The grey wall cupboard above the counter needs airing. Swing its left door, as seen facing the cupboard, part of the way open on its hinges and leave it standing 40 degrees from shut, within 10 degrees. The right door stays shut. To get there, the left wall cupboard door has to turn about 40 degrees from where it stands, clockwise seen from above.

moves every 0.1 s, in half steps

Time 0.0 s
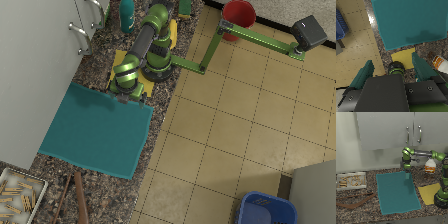C571 R489744339500600500405500531094e515711408

hold
hold
R497498503501504504500
R493496507503508511500
R489494512505512518500
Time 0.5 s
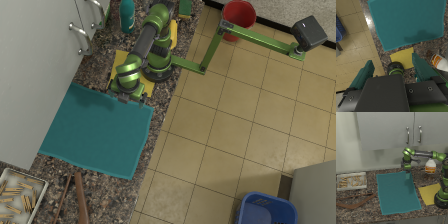C571 R488744340494600502406494535094e515711408

R485488513505516527500
R481482517503520534500
R476474519502524538500
R473464519498528545500
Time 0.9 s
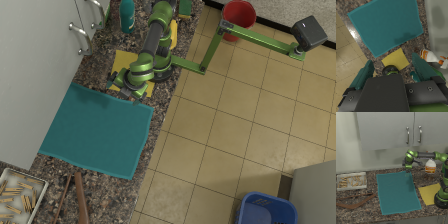C571 R484740343473596506416473547094e517711411

R475452517492530551500
R475440517485530555500
R476426516477530558500
R483414514471528561500
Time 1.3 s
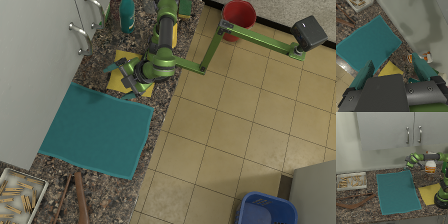C571 R478724347433574506451450571094e519710415

R492406514466526561500
R500402514460522559500
R509398514456518557500
R516400515454514553500
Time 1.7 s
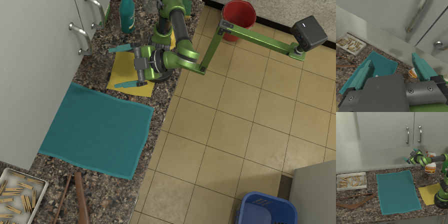C571 R478705350410544502481458589094e521710420

R524404518454508548500
R527414518457506542500
R527424518461504537500
R526438517468502530500
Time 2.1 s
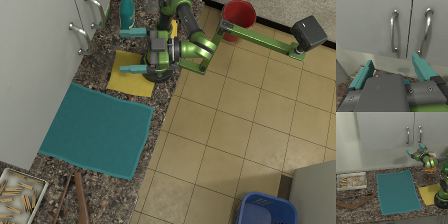C571 R485685354401510497496489599094e523711424

R521454515475500523500
R514470511483500514500
R509484506490500507500
R501494501497500503500
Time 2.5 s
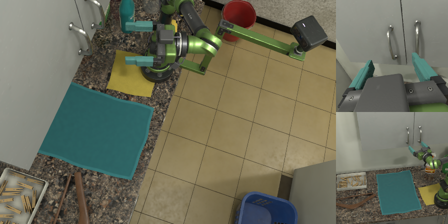C571 R488679356400500496496501600094e523711426

hold
hold
R482510496500500500460
R460518495500500500460
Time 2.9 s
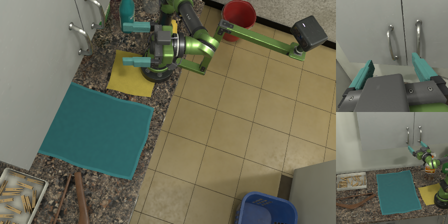C571 R485680356400500496496500600094e523711426

R445520494501500499460
R433520494501500499460
R425518494500500500469
R426512496
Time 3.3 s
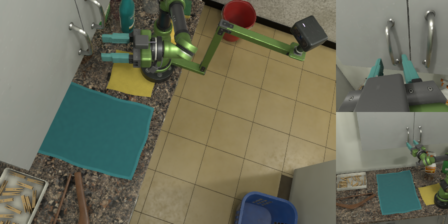C571 R470684355400500497497500600045e522711429

R438506495
R452504498
R465502499
R477500500
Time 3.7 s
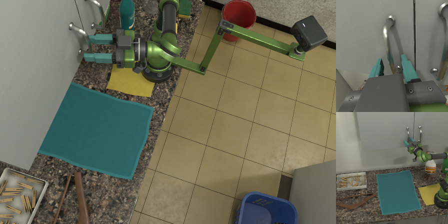C571 R460685354400500497497500600045e521711429

R490500499
hold
hold
R500498500500500500460
R500498500500500500460
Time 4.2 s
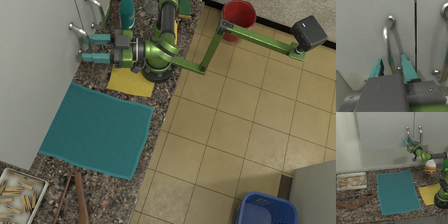C571 R459685354400500496496500600044e521711429

R500500500500500500460
R500500500500500500463
hold
R500500500
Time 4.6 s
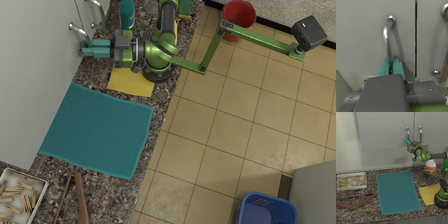C571 R459685354400500497497499600011e521711429

hold
R506498500497498500500
R511498497
R521496493
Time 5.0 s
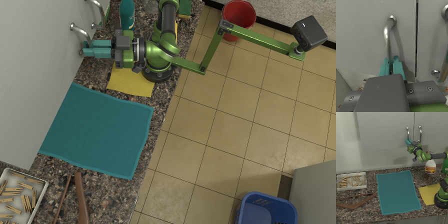C571 R460685354400501496496498600011e521711429

R534496485494496500500
R549496475494494500500
R564496465496492501500
R571496455494490503500
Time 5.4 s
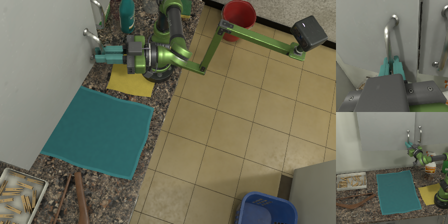C571 R470685348400502494494497600011e521711425

R574496449494490503500
R571496444494490503500
R565496444494490503500
R561496439494490503500
